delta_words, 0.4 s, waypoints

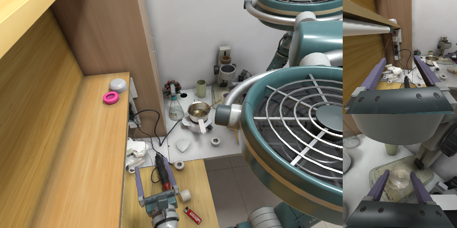R 229 793 936, -65 59 47, 59 0 81, 60. L -128 561 344, -28 0 96, 96 0 28, 80. Camera 852, -9 70 71, 99 12 0

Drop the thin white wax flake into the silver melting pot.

R left 31 up 9 near 110 tipnear 6 ccw 22 tipright 13
